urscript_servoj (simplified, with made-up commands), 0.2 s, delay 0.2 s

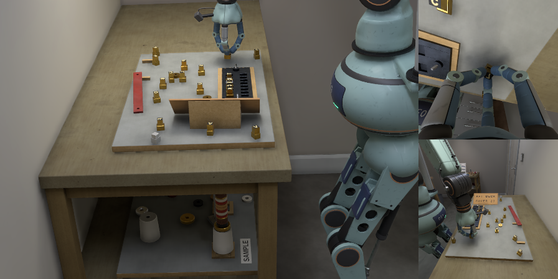R joints 28 31 114 5 30 69, 396 -213 60, 1 0 -100, -19 -98 0, 11, tips 0 -13 146, 13 6 147, -12 6 147. Torso joints 316. Base. Camera 390 1538 722, 4 -87 -49, -100 -2 -4
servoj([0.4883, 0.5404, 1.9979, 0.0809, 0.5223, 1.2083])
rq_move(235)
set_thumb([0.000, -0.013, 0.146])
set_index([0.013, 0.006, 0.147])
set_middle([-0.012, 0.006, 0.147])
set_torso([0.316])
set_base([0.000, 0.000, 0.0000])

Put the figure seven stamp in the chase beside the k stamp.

servoj([0.4708, 0.4620, 2.0121, 0.0656, 0.5845, 1.1237])
rq_move(255)
set_thumb([0.000, -0.010, 0.144])
set_index([0.005, 0.004, 0.143])
set_middle([-0.004, 0.004, 0.143])
set_base([0.000, 0.000, 0.0001])
